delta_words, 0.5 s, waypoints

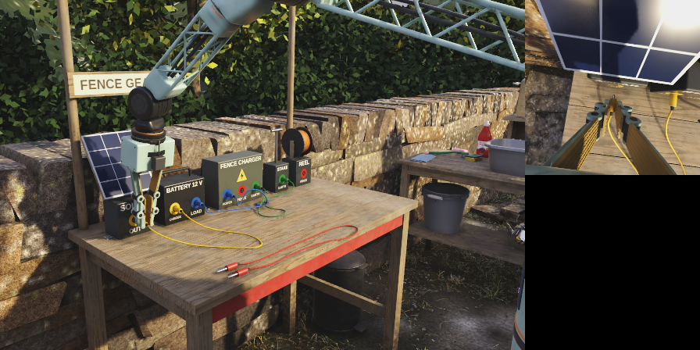R -332 446 1239, -13 98 12, 69 0 72, 14. Base. Camera 514, 0 25 97, 100 -1 0

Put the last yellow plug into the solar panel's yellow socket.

R left 19 down 1 away 19 tipaway 0 close 14 B501500500
